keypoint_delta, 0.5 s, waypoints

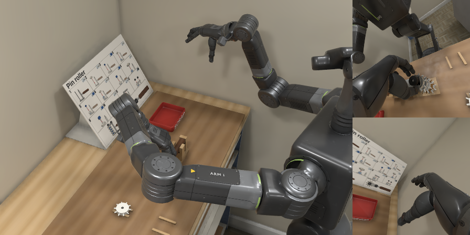R 98 768 1322, -30 92 24, -72 -38 57, 96, tips 15 -12 123, 21 106 124, 4 106 125, -13 107 122, -28 104 102. L -46 943 911, 0 100 0, -99 0 14, 33, tips 15 -23 124, 23 -70 125, 6 -71 125, -10 -40 66, -22 -39 60. Base. Camera 1100, 1 64 77, 100 -1 0

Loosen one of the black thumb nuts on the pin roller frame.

R500500500500500500500501500t500500500i500500500r500500500 L499500500524501494475501506t500490498i501507500m500507500r500500499l501500498 B500500500
